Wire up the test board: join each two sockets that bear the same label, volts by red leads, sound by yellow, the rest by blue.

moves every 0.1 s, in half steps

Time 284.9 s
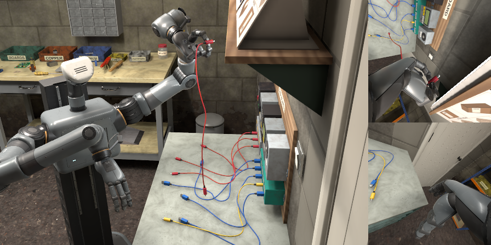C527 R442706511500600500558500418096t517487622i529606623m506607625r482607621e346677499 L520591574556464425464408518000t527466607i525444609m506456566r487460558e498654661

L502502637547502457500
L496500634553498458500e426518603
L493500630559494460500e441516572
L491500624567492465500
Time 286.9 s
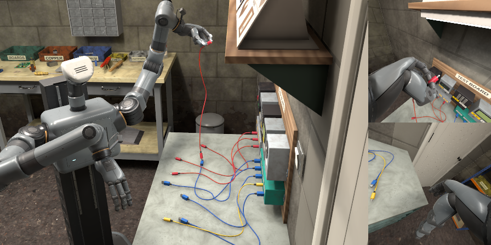C527 R442706511500600500558500418096t517487622i529606623m506607625r482607621e346677499 L524619652555574461443499418000t527466607i525444609m506456566r487460558e459655696

L539592437491510519500
L548590423489510517500e534518494
L558588424491508517500e539510489
L567588437497506518500e535504487
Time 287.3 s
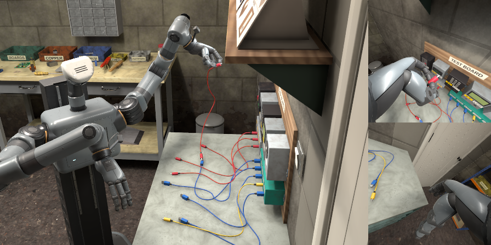C527 R442706511500600500558500419096t517487622i529606623m506607625r482607621e346677499 L533639636541578452439485422000t527466607i525444609m506456566r487460558e466659696

L575592467505500518500
L578594500513496519500
L574594533517494517500
L564594557517492517500
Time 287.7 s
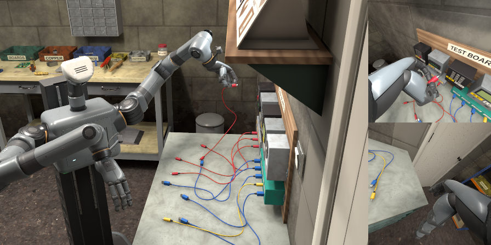C527 R442706511500600500558500418096t517487622i529606623m506607625r482607621e346677499 L549660634530586459442483420000t527466607i525444609m506456566r487460558e470658693

L549594572517490517500e492502505
L536596579515488517500e487504507
L522598582513488517500e481502509
L512600583513490517500e479500511
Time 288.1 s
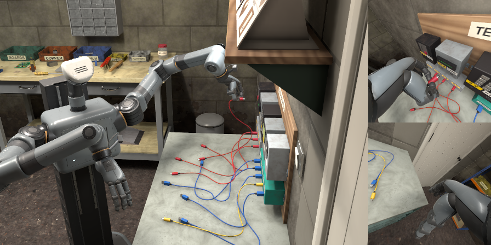C527 R442706511500600500558500418096t517487622i529606623m506607625r482607621e346677499 L558682651521594471451485414000t527466607i525444609m506456566r487460558e467658694

L502598580513490517500e479500511
L496600582511490515500e479500509
L496602580511492513500e479496507
L496602578511492509500
